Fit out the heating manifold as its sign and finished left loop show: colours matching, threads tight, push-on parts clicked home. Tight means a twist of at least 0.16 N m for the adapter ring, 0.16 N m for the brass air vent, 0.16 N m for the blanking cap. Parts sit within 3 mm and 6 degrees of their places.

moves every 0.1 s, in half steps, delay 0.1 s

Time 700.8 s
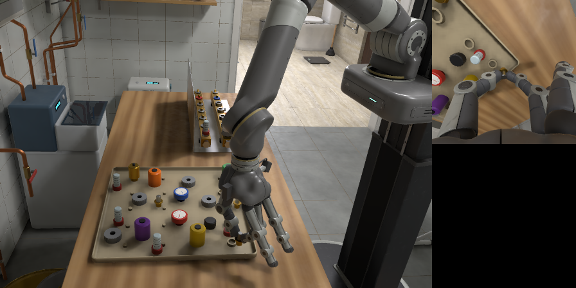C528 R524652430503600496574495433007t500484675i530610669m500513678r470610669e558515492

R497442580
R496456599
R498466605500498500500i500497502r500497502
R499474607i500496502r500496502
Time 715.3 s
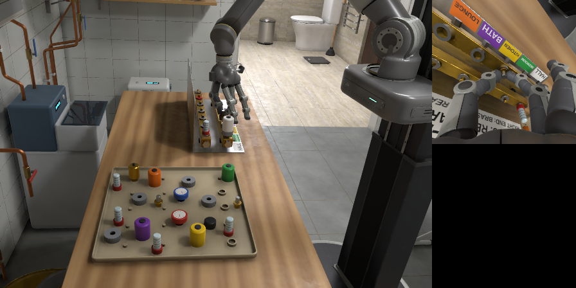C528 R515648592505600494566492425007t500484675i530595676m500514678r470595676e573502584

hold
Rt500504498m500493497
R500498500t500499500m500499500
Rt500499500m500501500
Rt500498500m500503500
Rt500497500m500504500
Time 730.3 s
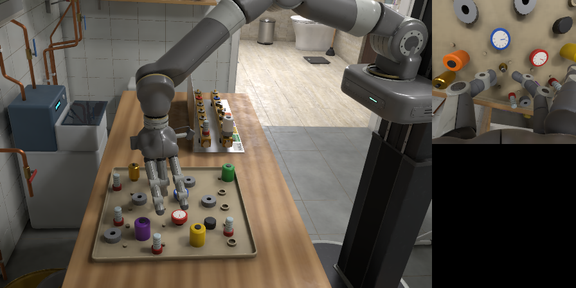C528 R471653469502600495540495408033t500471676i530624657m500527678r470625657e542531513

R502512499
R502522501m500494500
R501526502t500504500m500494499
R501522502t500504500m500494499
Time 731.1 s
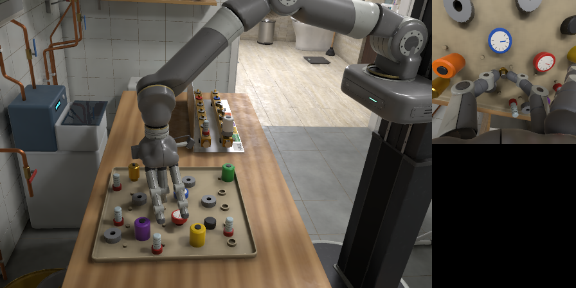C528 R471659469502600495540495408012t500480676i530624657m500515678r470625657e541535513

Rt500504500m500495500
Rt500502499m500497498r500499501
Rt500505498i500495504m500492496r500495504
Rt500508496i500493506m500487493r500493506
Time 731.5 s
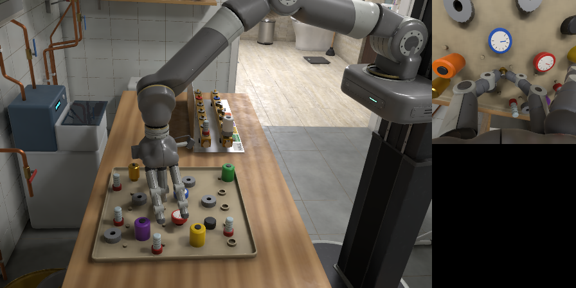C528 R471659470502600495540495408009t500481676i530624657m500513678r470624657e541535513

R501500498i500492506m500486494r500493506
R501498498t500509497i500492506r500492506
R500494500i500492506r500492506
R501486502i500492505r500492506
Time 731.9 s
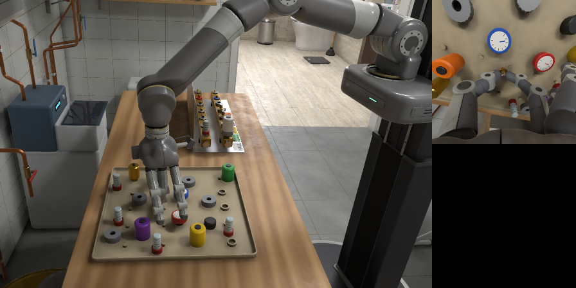C528 R471659469502600495540495408007t500482675i530615665m500512677r470615665e541535513

R504476505i500492505r500492505
R511462516500502500500i500492505r500492505
R521450534i500492505r500493504
R536452558500502500500i500492505r500493504
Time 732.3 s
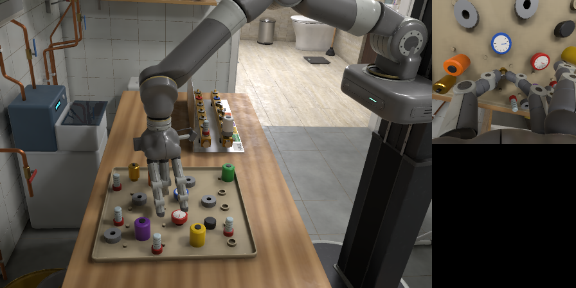C528 R473653472502600495539495408007t500482675i530605671m500513677r470605671e542529514

R548458575500504500500i500493504
R554464582499504498500
R554466584499504498500r500497501
R555468586501504498500
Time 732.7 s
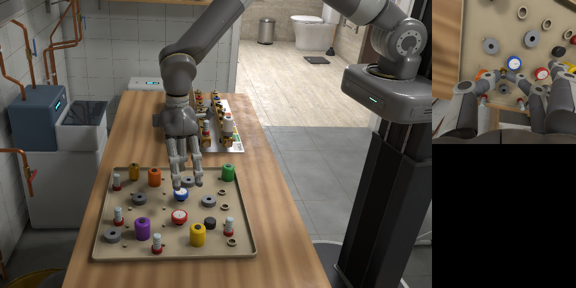C528 R483644488501600495537495407007t500482675i530597676m500513677r470600674e548513525

R555470586501504498500r500497501
R555472586r500497501
R555472586499504498500
R555472586
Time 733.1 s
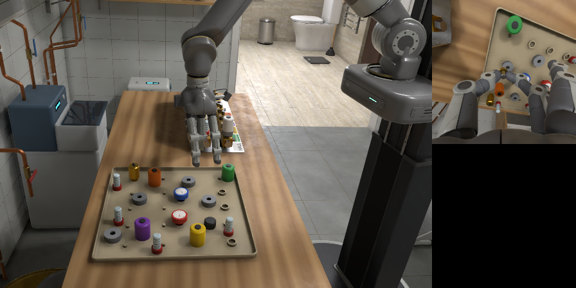C528 R495637507501600495535495406007t500482675i530597676m500513677r470596676e557499537

R553472586501504498500
R551474587502504499500
R548476590
R543476594499504498500
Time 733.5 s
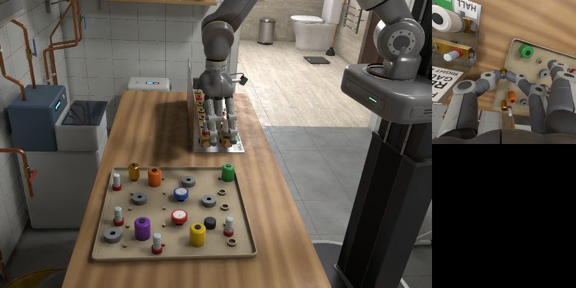C528 R507631526501600495532495405007t500482675i530597676m500513677r470595676e567489547

R538478597
R531482597501504498500
R527484598
R520488601500504500500
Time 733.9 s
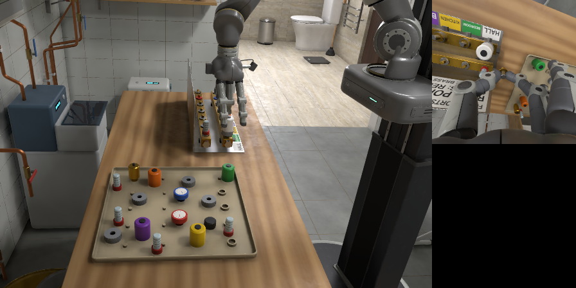C528 R515627548501600495529495405007t500482675i530597676m500513677r470595676e577483556

R513490605500504500500
R507492607502504499500
R503494606502504499500
R496498604500504500500
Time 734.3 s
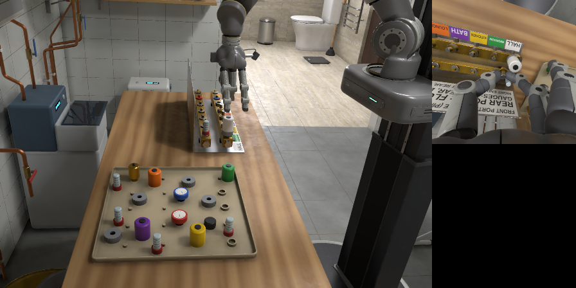C528 R517625571501600495527495404007t500482675i530597676m500513677r470595676e583483565

R492500605500504500500
R490500605502504499500
R489502603502504499500
R489508603500504500500
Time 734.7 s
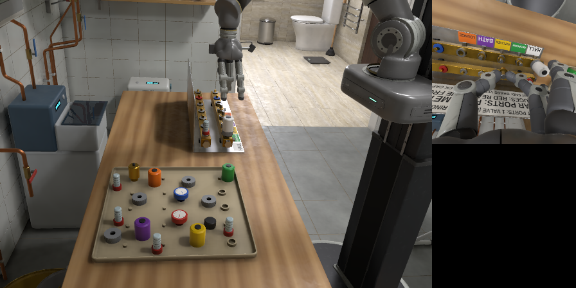C528 R515625594501600495524495403007t500482675i530597676m500513677r470595676e583487575

R489514603500504500500
R489526602
R490538591502504501500
R493552567502504501500
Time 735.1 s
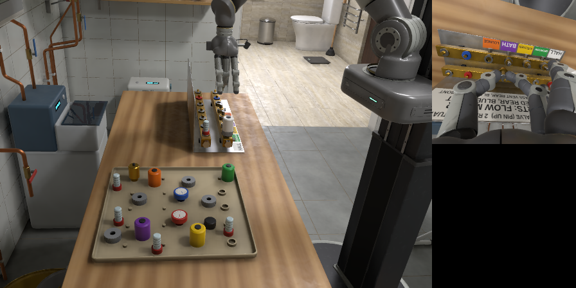C528 R513629616502600494521494403007t500482675i530597676m500513677r470595676e581496586

R496556541
R497550518
R499534504502502501500
R501516498
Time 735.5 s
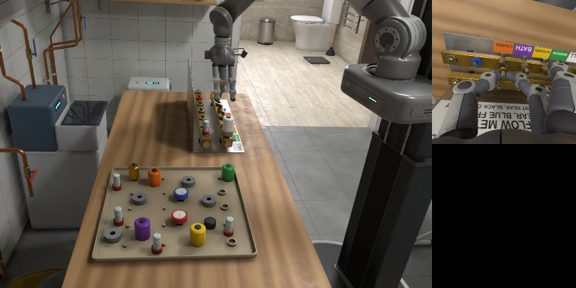C528 R512640624501600495520494402007t500482675i530597676m500513677r470595676e577506593

hold
hold
hold
R500500500
R500506500
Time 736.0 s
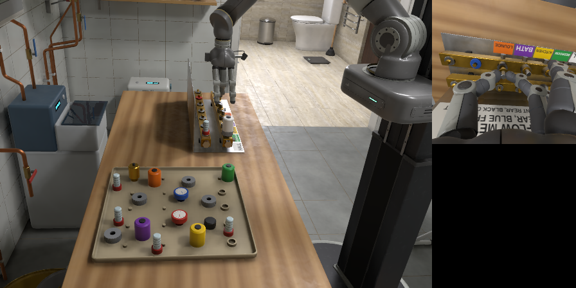C528 R512641624501600495519495402007t500482675i530597676m500513677r470595676e577506593

R498510501
R498510501
R500510500
R500512500
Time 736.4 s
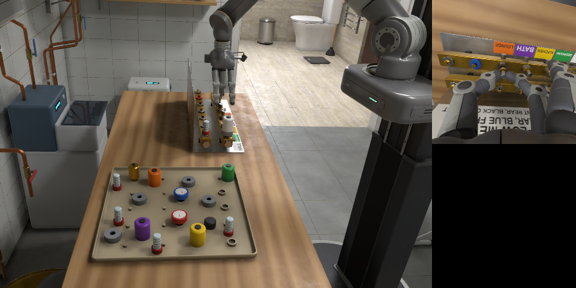C528 R512643624501600495519495402007t500482675i530597676m500513677r470595676e576508594

R500512500
R500510500
R499510498
R499510498
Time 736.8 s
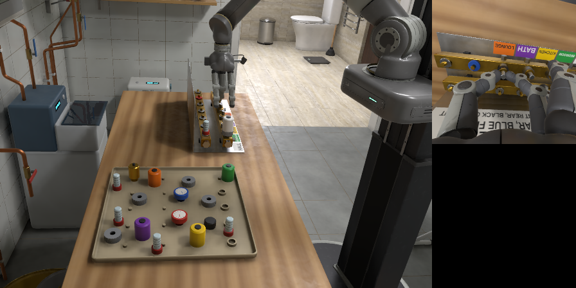C528 R512646624501600495519495402007t500482675i530597676m500513677r470595676e575509594

R500510500
hold
hold
hold
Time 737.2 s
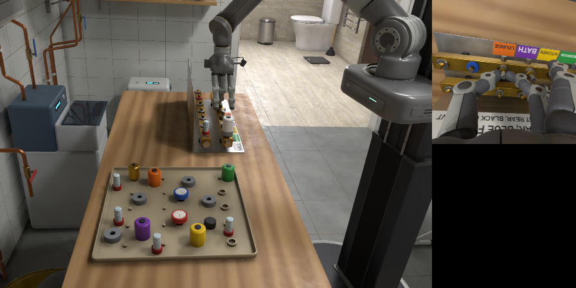C528 R512648624501600495519495402007t500483675i530597676m500513677r470595676e575510595

Rm500488496
Rt500504498m500494498
R500498500t500499500m500500499
Rt500498500m500501499
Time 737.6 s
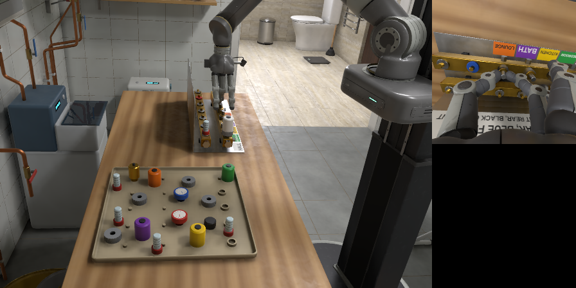C528 R512648624501600495519495402007t500483675i530597676m500513678r470595676e575510595

Rt500497500m500502500
Rt500497500m500503500
hold
R502498499t500496500i500509495m500505500r500510495
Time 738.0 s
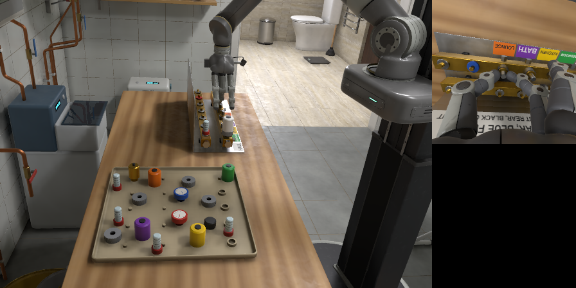C528 R512647624501600495519495402013t500479676i530597676m500515678r470595676e575510595

R502490499t500488500i500516490m500513500r500519489
R501480496t500480500i500516490m500521500r500520488
R502466480500502500500t500481500i500516489m500521500r500518488
R505456461501504502500i500513491r500511492
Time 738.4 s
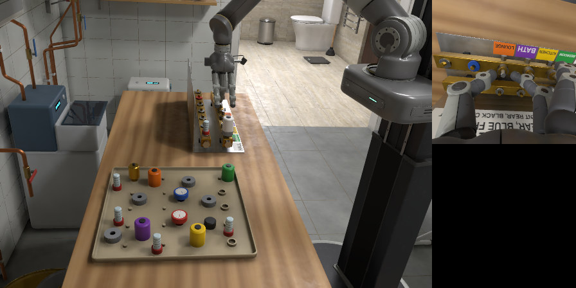C528 R512645624501600495519495402036t500469676i530610668m500528678r470611667e575509594

R506458431501508502500t500493500i500510492m500507500r500507494
R510466409499508502500
R511472398499508502500r500503497
R513474396499510502500i500503497
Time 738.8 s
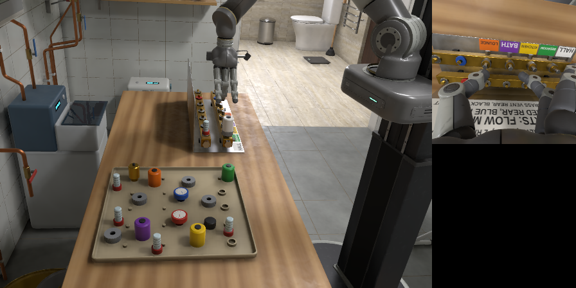C528 R513637610499600495514496401062t500457676i530622659m500542678r470623658e579498586

R512478394498510501500r500501499
R512480394500508500500i500504496e502462439
R510482395501508502500e504464436
R510482393499508502500e507468439
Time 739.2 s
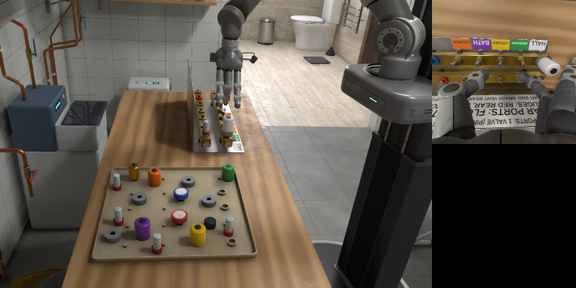C528 R516632587497600496507496400063t500456676i530622660m500542678r470624657e580488573

R508482393498508501500e506472444
R504484394498508501500
R499488392499508502500
R494488391499508502500
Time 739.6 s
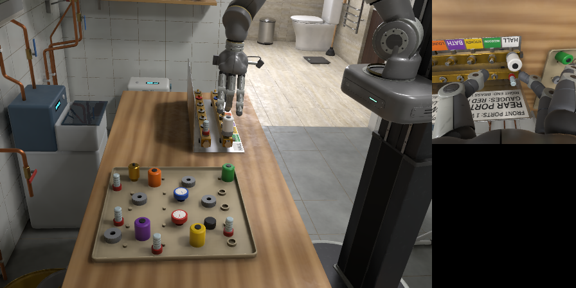C528 R518628564495600496501496400063t500456676i530622660m500542678r470624657e582481560

R491488392501508502500
R485490394501508502500
R481492395499508502500
R477494396499508502500
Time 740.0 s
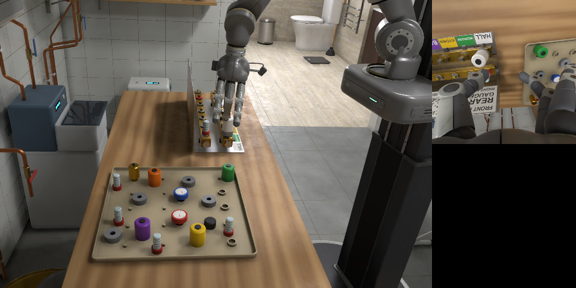C528 R516626540493600497494497400063t500456676i530622660m500542678r470624657e581479547

R473496395499508502500
R469498397501508502500
R465500398501508502500
R465500398499510504500
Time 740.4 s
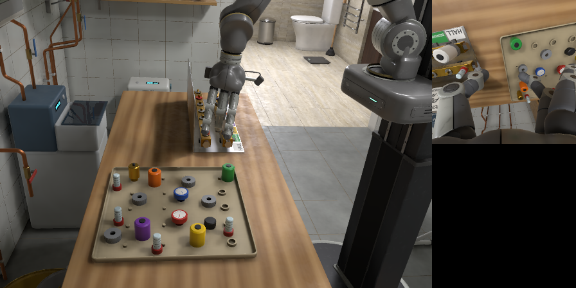C528 R510625517491600498488496401063t500456676i530622660m500542678r470624657e577480535

R465500398499510504500
R463498398501508502500
R463500398501508502500
R463502398499508504500
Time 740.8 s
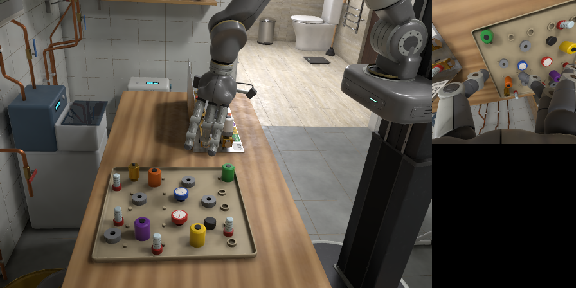C528 R502625494489599499480497402063t500456676i530622660m500542678r470624657e572485522

R464508400499508504500
R464514400501508504500
R465528404501508504500
R469544409499508504500
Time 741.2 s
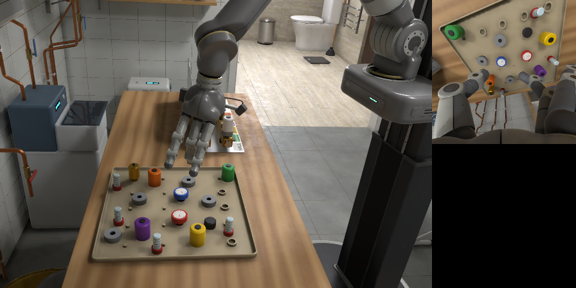C528 R494626472487599500474497404063t500456676i530622660m500542678r470624657e567493509

R473564425499508504500
R479580444501508504500
R485586465501506502500
R493580483499506502500
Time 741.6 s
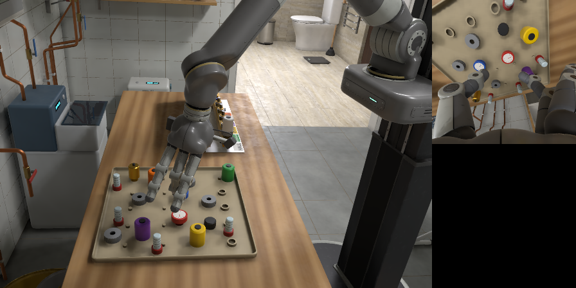C528 R488640455486599502467497406063t500456676i530622660m500542678r470624657e561507495

R499562496499504504500
R501540502499502504500
R501520502
hold
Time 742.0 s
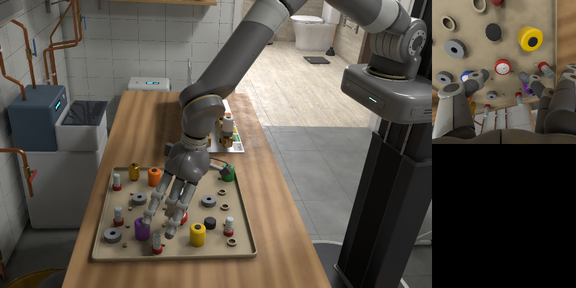C528 R487653452484599503464497407063t500456676i530622660m500542678r470624657e558517490

hold
R501500502500502500500
hold
hold
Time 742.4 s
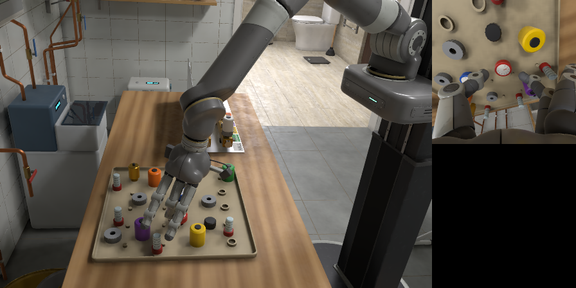C528 R487654453484599503464497407063t500456676i530622660m500542678r470624657e558517490

R499510502t500504500i500503497m500496500
R499522502t500505500
R500528500t500505500m500496500
R500524500t500505500m500496500
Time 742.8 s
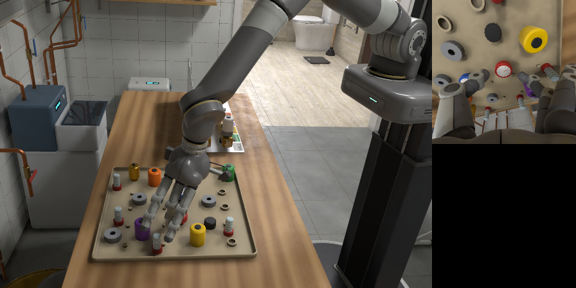C528 R487657453484599503463497407058t500458676i530621660m500539678r470624657e557519489

R500516500t500505500m500496500
R500510500t500505500m500496500
R500506500t500505500m500496500
Rt500505500m500496500
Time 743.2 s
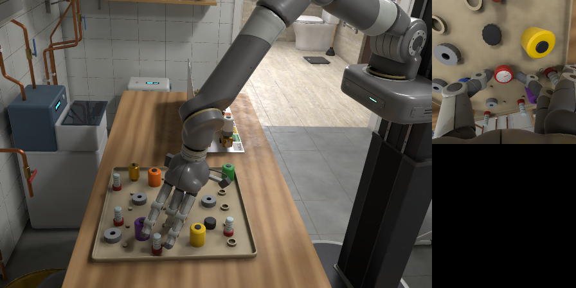C528 R487661453484599503463497407048t500464676i530621660m500535678r470624657e556522489

Rt500505500m500496500
Rt500505500m500496500
Rt500505500m500496500
Rt500508498i500502498m500487497r500497503
Rt500517494i500499501m500472490r500494505
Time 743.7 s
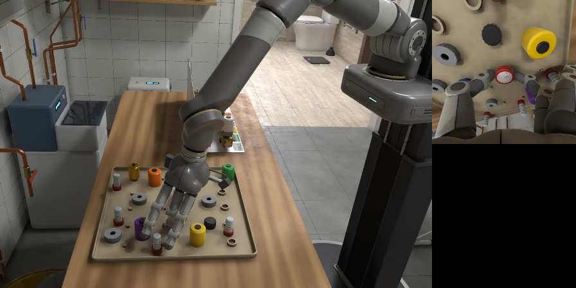C528 R487661453484599503463497407039t500469676i530621660m500531678r470624657e556522489

R500498500t500525490i500495504m500462483r500493506
R499496498i500493506m500463484r500492506
R500488500t500526490i500492506m500461484r500492506
R501478504500498500500i500493505r500492506
